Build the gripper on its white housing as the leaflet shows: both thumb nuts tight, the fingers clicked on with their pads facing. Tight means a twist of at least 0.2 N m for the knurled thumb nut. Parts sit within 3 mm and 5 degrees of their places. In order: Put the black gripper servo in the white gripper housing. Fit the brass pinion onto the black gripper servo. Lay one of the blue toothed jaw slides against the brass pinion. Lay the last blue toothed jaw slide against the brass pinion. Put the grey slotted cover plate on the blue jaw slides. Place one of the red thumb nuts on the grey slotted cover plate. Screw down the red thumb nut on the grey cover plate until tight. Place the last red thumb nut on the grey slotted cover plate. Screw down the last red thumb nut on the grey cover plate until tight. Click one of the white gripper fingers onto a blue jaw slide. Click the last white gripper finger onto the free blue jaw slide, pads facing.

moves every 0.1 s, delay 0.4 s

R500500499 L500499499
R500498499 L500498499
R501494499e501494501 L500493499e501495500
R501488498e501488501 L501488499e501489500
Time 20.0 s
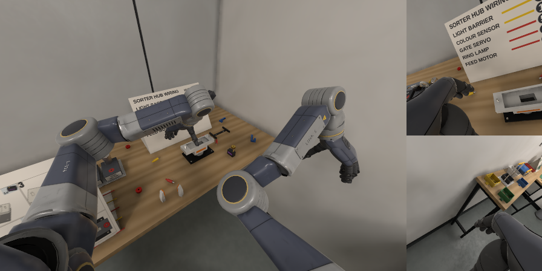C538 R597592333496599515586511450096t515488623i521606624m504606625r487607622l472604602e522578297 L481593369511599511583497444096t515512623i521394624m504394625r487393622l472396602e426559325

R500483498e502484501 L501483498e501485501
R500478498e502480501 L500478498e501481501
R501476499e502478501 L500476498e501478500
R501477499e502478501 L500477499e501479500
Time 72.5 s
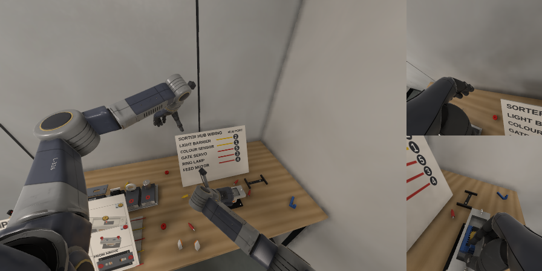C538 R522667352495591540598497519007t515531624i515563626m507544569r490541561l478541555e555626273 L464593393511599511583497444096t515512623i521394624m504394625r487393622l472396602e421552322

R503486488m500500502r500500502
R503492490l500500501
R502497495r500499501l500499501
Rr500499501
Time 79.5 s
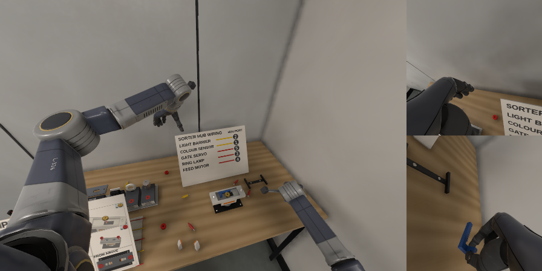C538 R603670348538592490527500596000t515535624i516555626m507544563r490541556l478541551e594623251 L464593393511599511583497444096t515512623i521394624m504394625r487393622l472396602e421552322

R472489500501474498500
R472488500501474498500
R471489500501473498500
R472489500501473498500
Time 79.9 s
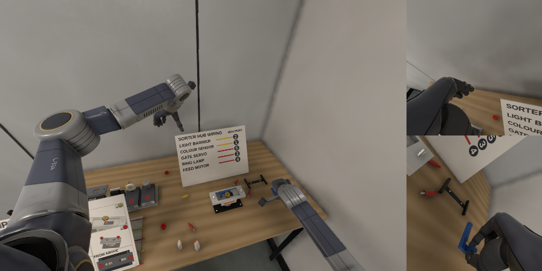C538 R590664350543590508485499599000t515535624i516555626m507545563r490542556l478542550e597623246 L464593394511599511583497444096t515512623i521394624m504394625r487393622l472396602e421552322

R472489500502473498500
R473489501502473499500
R473488501502474499500e521470515
R473488501502474499500e519468519
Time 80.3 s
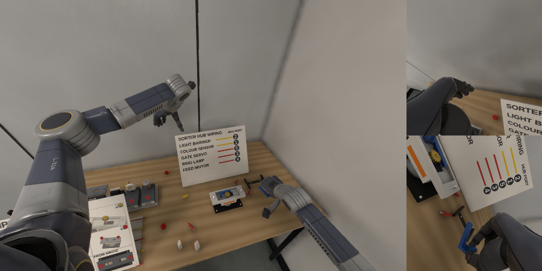C538 R576659351540588526447499585000t515535624i516555626m507545563r490542556l478542550e604617245 L464593394511599511583497444096t515512623i521394624m504394625r487393622l472396602e421552322

R472489501502473499500
R472490501502473499500
R473491501502473500500
R473493502503473500500
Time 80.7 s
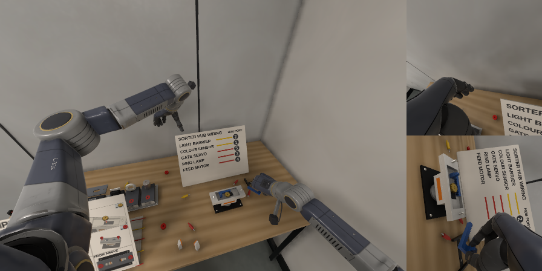C538 R564654352528586543417498556000t515535624i516555626m507545563r490542556l478542550e612606251 L464593394511599511583497444096t515512623i521394624m504394625r487393622l472396602e421552322

R473497502503473500500
R473502502503473500500
R476510501503476501500
R480518501502481501500
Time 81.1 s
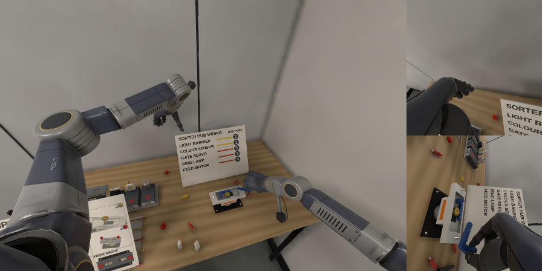C538 R551651354509584554402499518000t515535624i516555626m507545563r490542556l478542550e614597259 L464593393511599511583497444096t515512623i521394624m504394625r487393622l472396602e421552322

R488522500501488500500e484511511
R495521499501495500500e489508506
R498513498
R500504498 L500499498
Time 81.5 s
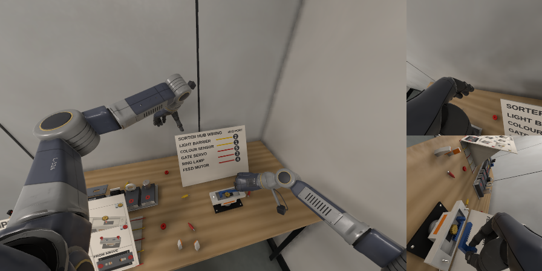C538 R540655355488582556402498482000t515535624i516555626m507545563r490542556l478542550e606603266 L464593393511599511583497444096t515512623i521394624m504394625r487393622l472396602e421552322

hold
hold
hold
hold
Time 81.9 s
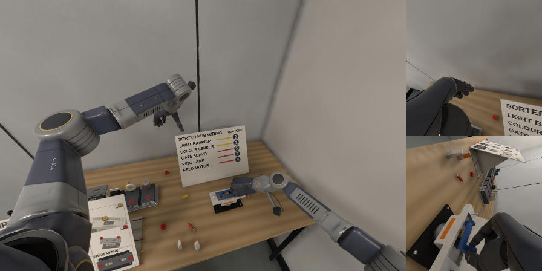C538 R538662355485581556403498478000t515535624i516555626m507545563r490542556l478542550e604606267 L464593393511599511583497444096t515512623i521394624m504394625r487393622l472396602e421552322

R500501500499499500500
R500502501497499501500
R499502502497499502500
R499502501497499502500
R500503500
R500504499
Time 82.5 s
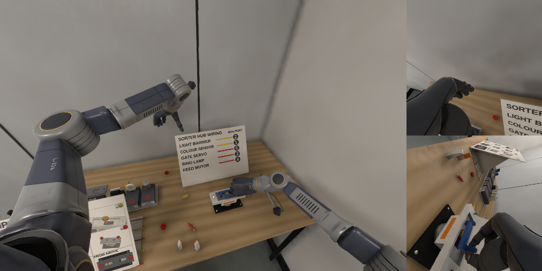C538 R538662355485582555403497477000t515535624i516555626m507545563r490542556l478542550e603606268 L464593393511599511583497444096t515512623i521394624m504394625r487393622l472396602e421552322

R500503498
R501501497
R501500496500498499500
R501500496500497499500
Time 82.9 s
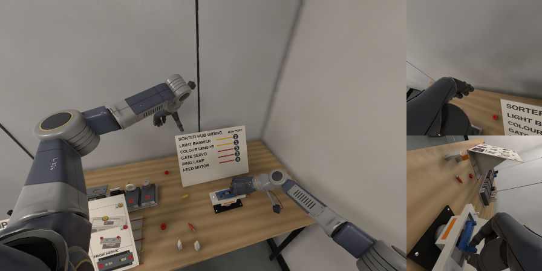C538 R538664356482584552403494476000t515535624i516555626m507545563r490542556l478542550e601607269 L464593393511599511583497444096t515512623i521394624m504394625r487393622l472396602e421552321

R501501498498498499500
R501502500494500499500
R499502501492500498500
R497502501492500497500
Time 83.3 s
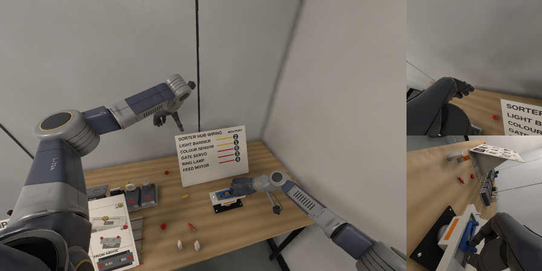C538 R538665355482584551403495474000t515535624i516555626m507545563r490542556l478542550e601607269 L464593393511599511583497444096t515512623i521394624m504394625r487393622l472396602e421552322

R498502501492501497500
R499502501492501498500
R500501501494501499500
R500501501497502499500
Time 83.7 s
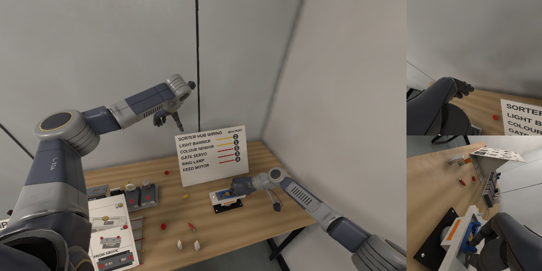C538 R538666355484589544404495474000t515535624i516555626m507545563r490542556l478542550e599604274 L464593393511599511583497444096t515512623i521394624m504394625r487393622l472396602e421552322

hold
hold
hold
hold
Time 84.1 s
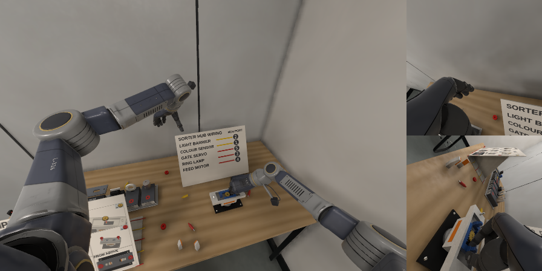C538 R538667356487593534403495476000t515535624i516555626m507545563r490542556l478542550e596602278 L464593393511599511583497444096t515512623i521394624m504394625r487393622l472396602e421552321

hold
R501499499
hold
hold
hold
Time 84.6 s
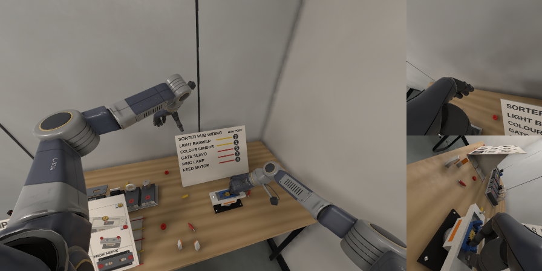C538 R538667356488593534403495477000t515535624i516555626m507545563r490542556l478542550e596602279 L464593393511599511583497444096t515512623i521394624m504394625r487393622l472396602e421552322

R500500498
Rt501506498i501494498
Rt500501500i500499500
Rt500498500i500502500
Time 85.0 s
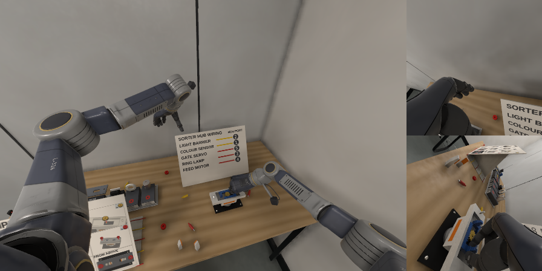C538 R538667356488593534403495477000t515535624i516555626m507545563r490542556l478542550e596602278 L464593393511599511583497444096t515512623i521394624m504394625r487393622l472396602e421552322

Rt500497500i500503500
Rt500496500i499504500
Rt500496500i499507500m500500502r500499502l500499501
R500499499t500498500i499505500m500501504r501497503l501498505
Rm500500505r500498506l500499504
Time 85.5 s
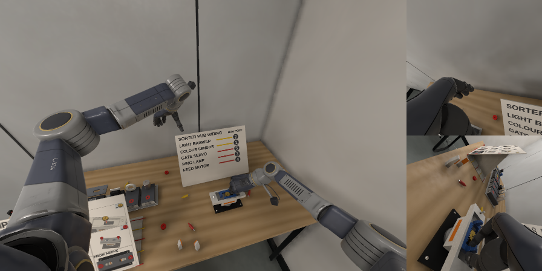C538 R538667356488593534403495477003t515533624i516557626m507545563r490542556l478542550e596602278 L464593393511599511583497444096t515512623i521394624m504394625r487393622l472396602e421552322

Rm499498508r500499504l501498504
Rm499498506r500500503l500499504
R500494499r500500502l501499504
R500486499m500500502r500500502e504491503
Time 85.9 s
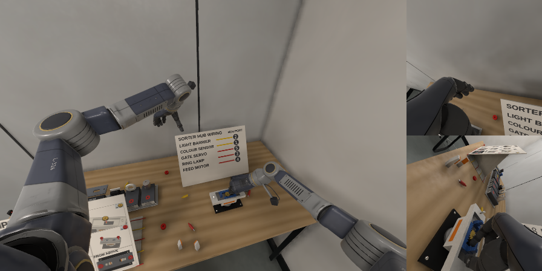C538 R538668356488593534403495477009t515530624i515563626m507545566r490540558l478540553e596602278 L464593393511599511583497444096t515512623i521394624m504394625r487393622l472396602e421552322

R500480498m500500502r500500502
R500478498r500500502l500500501
R500482499r500500502
Rr500500502
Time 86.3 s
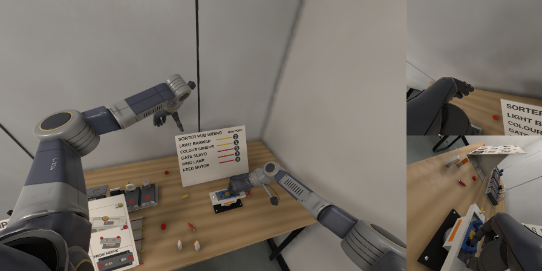C538 R538666356488593534403495477009t515530624i515563626m506543572r490540563l479539558e598600279 L464593393511599511583497444096t515512623i521394624m504394625r487393622l472396602e421552321

R500498499
hold
hold
Rt500499500i500502500
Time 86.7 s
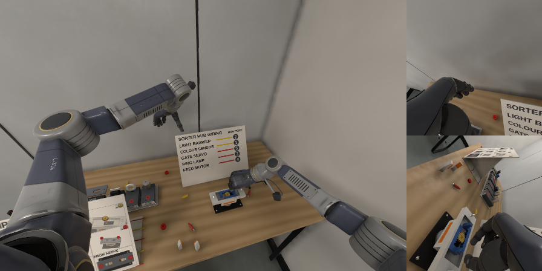C538 R538658356488593534403495477009t515530624i515563626m506543574r490540565l478539559e600597279 L464593393511599511583497444096t515512623i521394624m504394625r487393622l472396602e421552322

Rt500491502i499512502
Rt500476502i499528501
Rt500465500i499534499
Rt501467497i501530496
hold
Rt500491498
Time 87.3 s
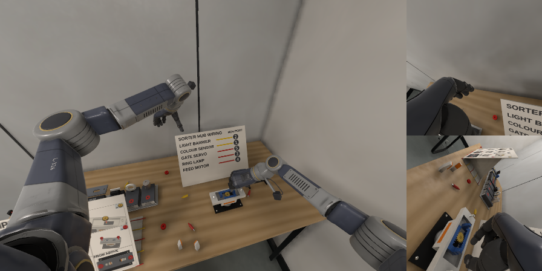C538 R538658356488593534403495477017t515525625i515570627m506543574r490540566l479539559e600597279 L464593393511599511583497444096t515512623i521394624m504394625r487393622l472396602e421552322

Rt500497499
hold
R502497498499503500500t500513501i500492501
R505493496498507500500t500516500i500489502
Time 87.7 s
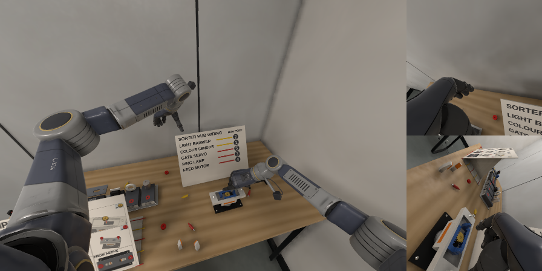C538 R538658356488593534403495477070t515490623i515605624m506543574r490540566l479539559e600597279 L464593393511599511583497444096t515512623i521394624m504394625r487393622l472396602e421552322

R509489495497513499500t500515497i500488501
R513485494496518499500t500511491i500487492e518489488
R516483492495521500500t500505493i500488489e520485487
R517482492494523500500t500503495i500495493e519483487
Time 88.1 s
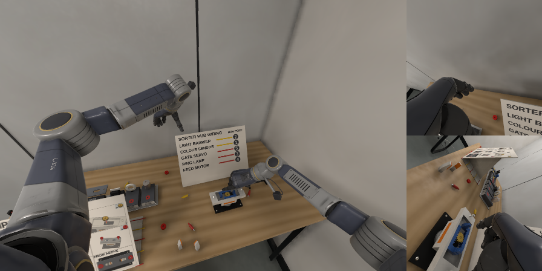C538 R539657356489594533402495481062t515495624i515600625m506543574r490540566l479539559e601597277 L464593393511599511583497444096t515512623i521394624m504394625r487393622l472396602e421552321

R517481492494524501500t500502498i500500499e518482487
R517481492494525501500t500506497i500497501m500500499r500500499l500500499
R518480492494525502500t500502497i500498497m500501500r500501500l501500500
R518480493494524503500t500502499i500497499m500500499
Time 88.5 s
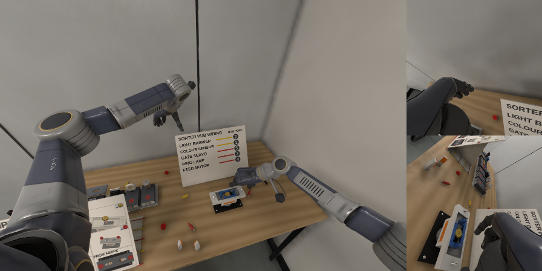C538 R545651353499596529401496509039t515509617i515583617m506543574r490540566l479539559e610591271 L464593393511599511583497444096t515512623i521394624m504394625r487393622l472396602e420552322

R518481493494524503500t500504500i500496500m500500498r500501498l500500498
R518481492495525503500t500498499i500501498m500500501r500500501l500500501e511476489
R518481492495525503500r500499501l500500501e510475489
R518481492495524504500t499496499e508480489
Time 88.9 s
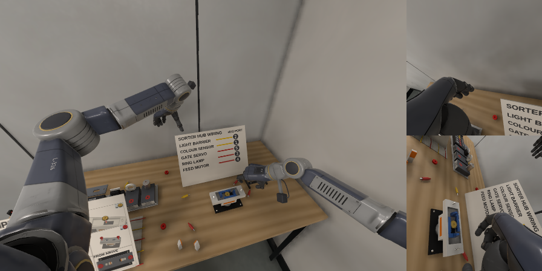C538 R553642350506598519411496546035t516513613i515581616m506544574r490540566l479539559e617582265 L464593393511599511583497444096t515512623i521394624m504394625r487393622l472396602e421552322

R516482493496522504500e507483489
R515484494497520504500e505485491
R512488495498516503500
R509491496498512502500
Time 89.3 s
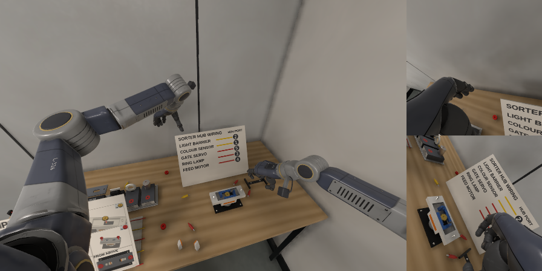C538 R562634346506599509435497576036t516512613i515582614m506544574r490540566l479539560e622572259 L464593393511599511583497444096t515512623i521394624m504394625r487393622l472396602e420552322

R505494497499508502500
R502497498
hold
hold
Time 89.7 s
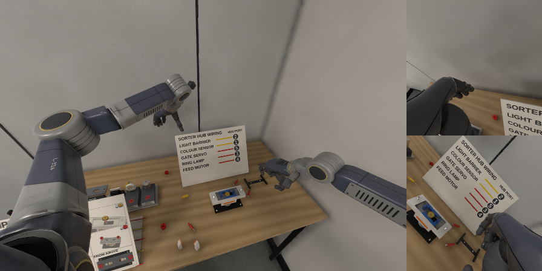C538 R568628344502600504458498591037t515511613i515582613m506544575r490540567l479539560e624567255 L464593393511599511583497444096t515512623i521394624m504394625r487393622l472396602e420552322

hold
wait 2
R498499499
hold
hold
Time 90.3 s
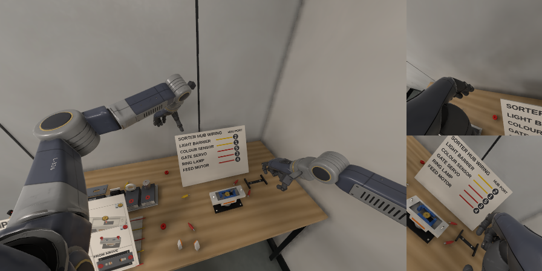C538 R569627344501600503463498593037t515511613i515582613m506544575r490540567l479539560e624567255 L464593393511599511583497444096t515512623i521394624m504394625r487393622l472396602e420552322

hold
R500500498 B500500502
B502501507
B504503515
B506504524
B508505531
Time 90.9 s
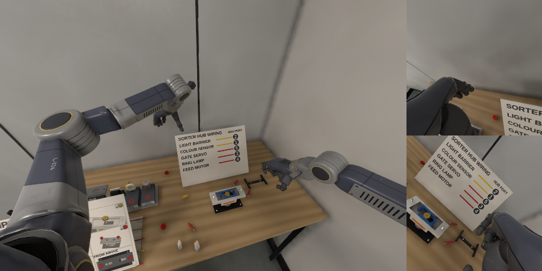C538 R568627344501600503463498593037t515511613i515582613m506544575r490540567l479539560e624567255 L464593393511599511583497444096t515512623i521394624m504394625r487393622l472396602e420552322

B510507538
B512508545
B514509552
B515510558
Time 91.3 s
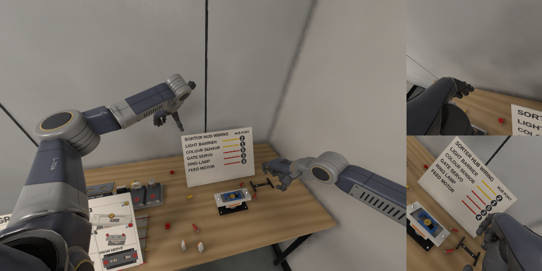C537 R568627344501600503462497593037t515511613i515582613m506544575r490540567l479539560e624567255 L464593394511599511583497444096t515512623i521394624m504394625r487393622l472396602e420552322

B516511563
B517512568
B518513572
B519513575
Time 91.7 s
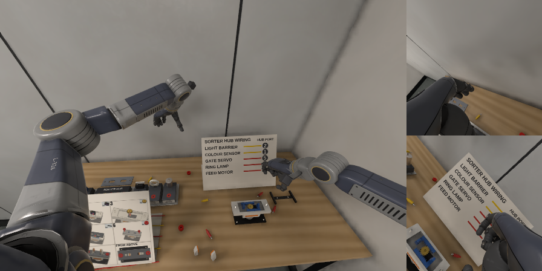C537 R568627344501600503463497593037t515511613i515582613m506544575r490540567l479539560e623567255 L463593394511599511583497444096t515512623i521394624m504394625r487393622l472396602e420552322

B520514578
R499499499 B521514580
B521514581
B520514581
